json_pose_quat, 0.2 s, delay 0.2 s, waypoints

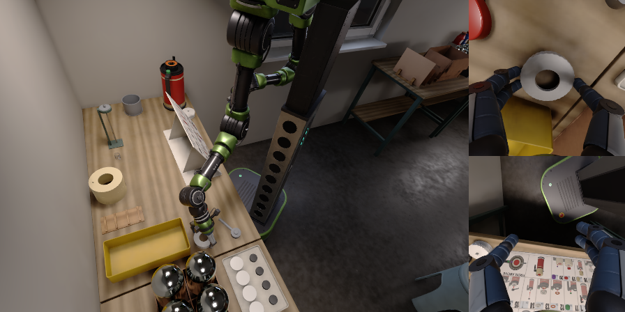R 223 -44 169, 0 0 -100, -94 33 0, 92, tips 0 -55 146, 12 54 147, -12 54 147. L -17 589 24, 0 0 -100, -96 26 0, 80, tips 0 50 145, 12 -48 146, -12 -46 146. Base. Camera -265 960 1041, 27 -61 -74, -85 -51 11
{"right": {"position": [0.223, -0.044, 0.169], "rotation": [0.001, 0.579, -0.815, 0.000], "gripper": 0.092, "thumb": [0.000, -0.055, 0.146], "index": [0.012, 0.054, 0.147], "middle": [-0.012, 0.054, 0.147]}, "left": {"position": [-0.017, 0.589, 0.024], "rotation": [0.000, -0.607, 0.795, 0.001], "gripper": 0.080, "thumb": [0.000, 0.050, 0.145], "index": [0.012, -0.048, 0.146], "middle": [-0.012, -0.046, 0.146]}, "base": [0.000, 0.000, 0.000]}

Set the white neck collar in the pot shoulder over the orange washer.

{"right": {"rotation": [0.001, 0.576, -0.818, -0.005], "index": [0.012, 0.054, 0.146]}, "left": {"position": [-0.017, 0.587, 0.032], "rotation": [-0.001, -0.606, 0.796, 0.000], "gripper": 0.061, "thumb": [0.000, 0.023, 0.142], "index": [0.012, -0.026, 0.144], "middle": [-0.012, -0.026, 0.144]}}
